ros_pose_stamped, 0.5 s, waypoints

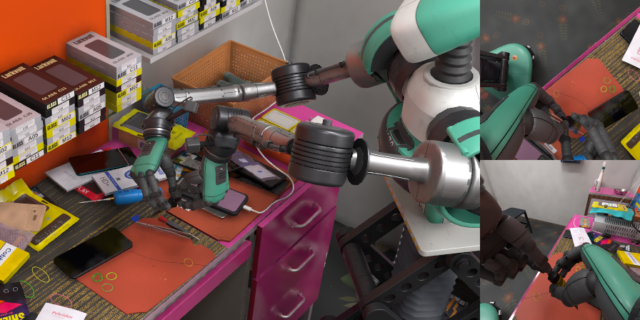R 535 -113 145, -37 42 -83, 67 74 8, 18, tips 16 31 124, 24 64 125, 7 63 125, -10 43 56, -22 42 51. L 511 -92 168, 59 -43 -68, 36 -61 70, 0, tips 16 -38 124, 16 -56 125, 7 -45 63, -10 -42 57, -22 -42 52. Camera 660 1196 1240, -16 -79 -60, -99 14 8
right_pose: {position: {x: 0.5354, y: -0.1125, z: 0.1446}, orientation: {x: -0.334, y: -0.896, z: -0.139, w: 0.259}}
right_gripper: {position: 0.0178}
right_thumb: {thumb_x: 0.0163, thumb_y: 0.0308, thumb_z: 0.1243}
right_index: {index_x: 0.0239, index_y: 0.0638, index_z: 0.1254}
right_middle: {middle_x: 0.0067, middle_y: 0.0634, middle_z: 0.1251}
right_ring: {ring_x: -0.0099, ring_y: 0.0431, ring_z: 0.0559}
right_little: {little_x: -0.0220, little_y: 0.0418, little_z: 0.0509}
left_pose: {position: {x: 0.5113, y: -0.0922, z: 0.1682}, orientation: {x: 0.868, y: 0.295, z: 0.231, w: 0.326}}
left_gripper: {position: 0.0000}
left_thumb: {thumb_x: 0.0158, thumb_y: -0.0376, thumb_z: 0.1235}
left_index: {index_x: 0.0161, index_y: -0.0563, index_z: 0.1254}
left_middle: {middle_x: 0.0065, middle_y: -0.0451, middle_z: 0.0631}
left_ring: {ring_x: -0.0104, ring_y: -0.0423, ring_z: 0.0565}
left_little: {little_x: -0.0221, little_y: -0.0421, little_z: 0.0515}

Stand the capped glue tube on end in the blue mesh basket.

right_pose: {position: {x: 0.5350, y: -0.1126, z: 0.1444}, orientation: {x: -0.333, y: -0.896, z: -0.139, w: 0.258}}
right_gripper: {position: 0.0029}
right_thumb: {thumb_x: 0.0160, thumb_y: 0.0424, thumb_z: 0.1212}
right_index: {index_x: 0.0229, index_y: 0.0558, index_z: 0.1224}
right_middle: {middle_x: 0.0059, middle_y: 0.0575, middle_z: 0.1227}
right_ring: {ring_x: -0.0101, ring_y: 0.0426, ring_z: 0.0564}
right_little: {little_x: -0.0217, little_y: 0.0418, little_z: 0.0508}
left_pose: {position: {x: 0.5122, y: -0.0915, z: 0.1684}, orientation: {x: 0.896, y: 0.194, z: 0.268, w: 0.296}}
left_gripper: {position: 0.0005}
left_thumb: {thumb_x: 0.0167, thumb_y: -0.0532, thumb_z: 0.1183}
left_index: {index_x: 0.0191, index_y: -0.0395, index_z: 0.1190}
left_middle: {middle_x: 0.0065, middle_y: -0.0452, middle_z: 0.0630}
left_ring: {ring_x: -0.0106, ring_y: -0.0425, ring_z: 0.0564}
left_little: {little_x: -0.0217, little_y: -0.0421, little_z: 0.0514}
